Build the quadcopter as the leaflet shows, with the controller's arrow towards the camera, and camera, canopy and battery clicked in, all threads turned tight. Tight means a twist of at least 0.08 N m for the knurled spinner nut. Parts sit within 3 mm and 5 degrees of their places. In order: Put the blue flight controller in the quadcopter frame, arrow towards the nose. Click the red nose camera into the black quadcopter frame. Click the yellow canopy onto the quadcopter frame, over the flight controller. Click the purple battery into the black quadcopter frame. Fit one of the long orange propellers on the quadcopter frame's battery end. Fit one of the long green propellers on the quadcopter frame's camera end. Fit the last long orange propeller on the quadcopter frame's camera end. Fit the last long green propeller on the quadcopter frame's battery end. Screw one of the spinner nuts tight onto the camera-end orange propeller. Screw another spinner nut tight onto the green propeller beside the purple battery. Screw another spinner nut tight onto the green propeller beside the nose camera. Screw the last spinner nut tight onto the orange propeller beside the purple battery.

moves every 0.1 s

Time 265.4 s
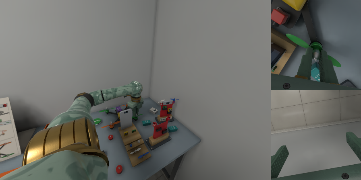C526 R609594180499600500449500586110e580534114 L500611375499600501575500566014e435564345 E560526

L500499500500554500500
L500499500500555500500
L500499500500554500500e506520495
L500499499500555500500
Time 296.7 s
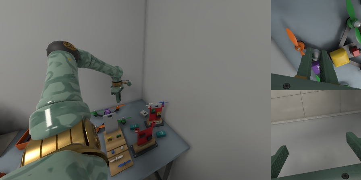C526 R609594180499600500449500586110e580534114 L468593394500600500484500401015e435508337 E560526

L480518532501460501500
L486522521501473500500
L494525510501487500500
L498525503
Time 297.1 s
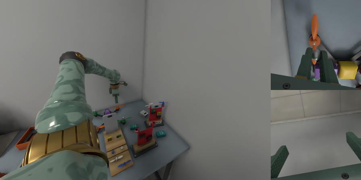C526 R609594180499600500449500586110e580534114 L462602403500600500524500403015e438516343 E560526

L500522501
L500513500
hold
hold
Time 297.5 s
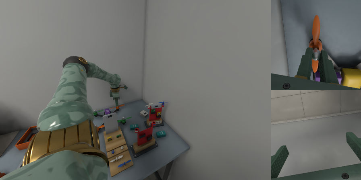C526 R609594180499600500449500586110e580534114 L462608404500600501524501403015e438519344 E560526

hold
hold
L501501500
L502503501
L501506501
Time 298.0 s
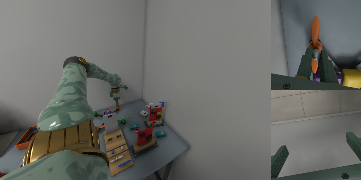C526 R609594180499600500449500586110e580534114 L462609404500600501524501403015e438520345 E560526

L500507500501503500500
L500504500501521500500
L500502499500542500500
L500502499499553500500
